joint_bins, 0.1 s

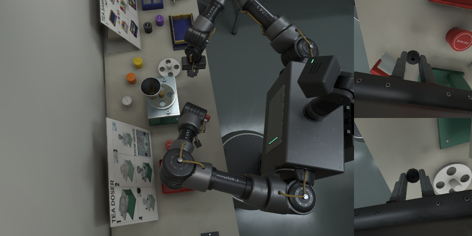R joints 106 41 -125 116 -60 0 -124, 469 -290 893, 2 5 -100, 97 26 3, 26. L joints 99 2 -112 108 -63 1 118, 424 10 892, -1 -7 -100, 97 22 -2, 26. Torso joints 733. Camera 410 365 2114, 7 -32 -95, -98 -18 -2

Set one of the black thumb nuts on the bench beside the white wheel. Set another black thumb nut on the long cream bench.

120 126 128 123 131 124 128 32 122 127 123 124 132 122 111 32 128
